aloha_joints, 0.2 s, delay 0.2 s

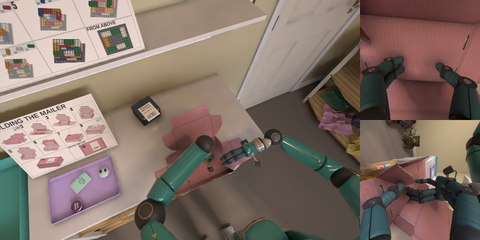R joints 31 45 -26 98 112 -60 -72, 423 -80 80, 1 94 -34, 1 34 94, 65, tips 0 -42 145, 12 40 146, -12 40 147. L joints 79 27 -68 80 72 -86 -23, 484 16 19, 0 -1 -100, 0 100 -1, 65, tips 0 42 146, 12 -40 147, -12 -40 146. Torso joints 473. Base. Camera 285 199 891, 45 -19 -87, -41 -91 -1
[1.373, 0.470, -1.195, 1.390, 1.257, -1.507, -0.402, 0.52, 0.000, 0.042, 0.146, 0.012, -0.040, 0.147, -0.012, -0.040, 0.146, 0.537, 0.781, -0.453, 1.712, 1.958, -1.055, -1.250, 0.51, 0.000, -0.042, 0.145, 0.012, 0.040, 0.146, -0.012, 0.040, 0.147, 0.473, 0.000, 0.000, 0.000]

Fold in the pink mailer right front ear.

[1.362, 0.468, -1.208, 1.388, 1.244, -1.495, -0.406, 0.39, 0.000, 0.036, 0.145, 0.012, -0.033, 0.147, -0.012, -0.038, 0.146, 0.524, 0.769, -0.465, 1.744, 1.928, -1.028, -1.230, 0.51, 0.000, -0.041, 0.145, 0.012, 0.040, 0.146, -0.012, 0.040, 0.146, 0.472, 0.000, 0.000, 0.000]
